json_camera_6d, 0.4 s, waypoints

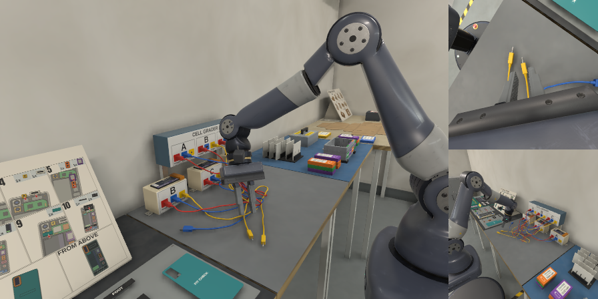R 61 159 657, 14 98 -14, -97 10 -23, 22. Base. Camera 410, -4 -96 -28
{"arm": {"position": [0.061, 0.159, 0.657], "rotation": [0.214, -0.168, -0.962, -0.967, 0.104, -0.234], "gripper": 0.022}, "base": [0.000, 0.000, 0.000]}

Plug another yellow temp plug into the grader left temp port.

{"arm": {"position": [0.064, 0.178, 0.659], "rotation": [0.212, -0.169, -0.963, -0.967, 0.104, -0.231], "gripper": 0.022}, "base": [0.000, 0.000, 0.000]}
